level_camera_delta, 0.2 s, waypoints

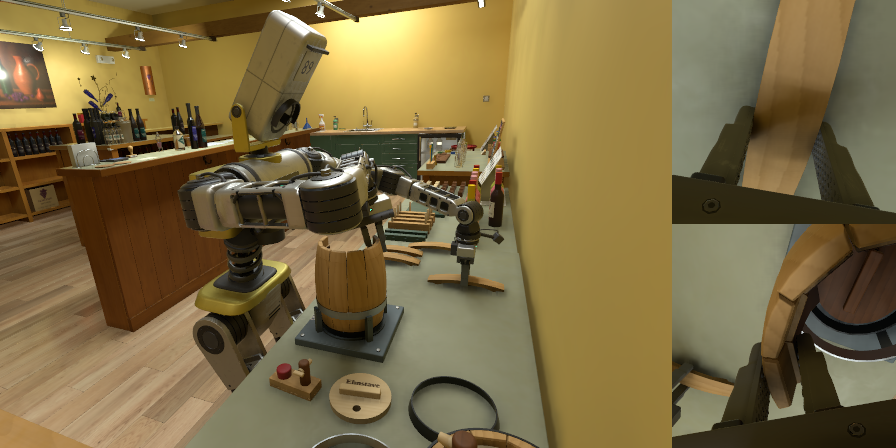R 82 340 845, 22 98 3, -97 22 -13, 21. L 366 529 1035, 0 100 0, -38 0 -92, 44. Base. Camera 554, -2 31 95, 100 5 0

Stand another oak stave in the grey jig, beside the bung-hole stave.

R500502499500500499513 L500487500500500501489 B500500500
